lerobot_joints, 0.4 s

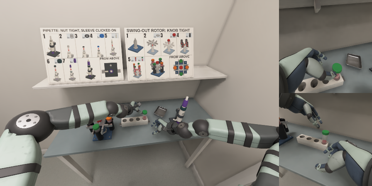R joints 125 71 40 133 21 22 -20, 461 -175 92, 11 64 -76, 98 -18 -1, 27, tips 12 12 105, 13 66 105, 5 36 62, -8 34 55. L joints 111 10 65 89 29 17 9, 587 -119 153, 6 -68 -73, -100 -8 -1, 31, tips 13 -10 104, 13 -69 105, 5 -36 62, -8 -34 56. Torso joints 642. Base. Head -12 35. Camera 140 -20 612, 80 -17 -58, -21 -98 0
{"right_j1.pos": 125.3, "right_j2.pos": 70.5, "right_j3.pos": 39.9, "right_j4.pos": 132.5, "right_j5.pos": 20.7, "right_j6.pos": 21.9, "right_j7.pos": -20.3, "right_grip.pos": 33, "right_thumb_x.pos": 12.2, "right_thumb_y.pos": 11.9, "right_thumb_z.pos": 104.5, "right_index_x.pos": 12.9, "right_index_y.pos": 66.4, "right_index_z.pos": 105.4, "right_middle_x.pos": 5.4, "right_middle_y.pos": 36.3, "right_middle_z.pos": 62.2, "right_ring_x.pos": -8.4, "right_ring_y.pos": 33.9, "right_ring_z.pos": 55.2, "left_j1.pos": 111.0, "left_j2.pos": 9.7, "left_j3.pos": 65.0, "left_j4.pos": 88.7, "left_j5.pos": 29.0, "left_j6.pos": 17.2, "left_j7.pos": 9.4, "left_grip.pos": 38, "left_thumb_x.pos": 13.0, "left_thumb_y.pos": -9.5, "left_thumb_z.pos": 104.4, "left_index_x.pos": 12.9, "left_index_y.pos": -69.4, "left_index_z.pos": 105.4, "left_middle_x.pos": 5.4, "left_middle_y.pos": -36.3, "left_middle_z.pos": 62.2, "left_ring_x.pos": -8.1, "left_ring_y.pos": -34.0, "left_ring_z.pos": 55.7, "t1.pos": 641.8, "forward.pos": 0.0, "left.pos": 0.0, "turn_left.pos": 0.0, "pan.pos": -12.0, "tilt.pos": 35.1}

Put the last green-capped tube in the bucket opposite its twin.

{"right_j1.pos": 125.2, "right_j2.pos": 70.5, "right_j3.pos": 39.9, "right_j4.pos": 132.5, "right_j5.pos": 20.6, "right_j6.pos": 21.9, "right_j7.pos": -20.4, "right_grip.pos": 34, "right_thumb_x.pos": 12.3, "right_thumb_y.pos": 11.3, "right_thumb_z.pos": 104.5, "right_index_x.pos": 13.0, "right_index_y.pos": 66.4, "right_index_z.pos": 105.4, "right_middle_x.pos": 5.4, "right_middle_y.pos": 36.3, "right_middle_z.pos": 62.4, "right_ring_x.pos": -8.3, "right_ring_y.pos": 33.9, "right_ring_z.pos": 55.3, "left_j1.pos": 107.8, "left_j2.pos": 7.0, "left_j3.pos": 65.1, "left_j4.pos": 86.3, "left_j5.pos": 28.3, "left_j6.pos": 19.2, "left_j7.pos": 8.5, "left_grip.pos": 33, "left_thumb_x.pos": 13.0, "left_thumb_y.pos": -13.5, "left_thumb_z.pos": 104.4, "left_index_x.pos": 12.8, "left_index_y.pos": -66.4, "left_index_z.pos": 105.4, "left_middle_x.pos": 5.4, "left_middle_y.pos": -36.2, "left_middle_z.pos": 62.6, "left_ring_x.pos": -8.1, "left_ring_y.pos": -34.0, "left_ring_z.pos": 55.8, "t1.pos": 642.1, "forward.pos": 0.0, "left.pos": 0.0, "turn_left.pos": 0.0, "pan.pos": -12.1, "tilt.pos": 35.2}
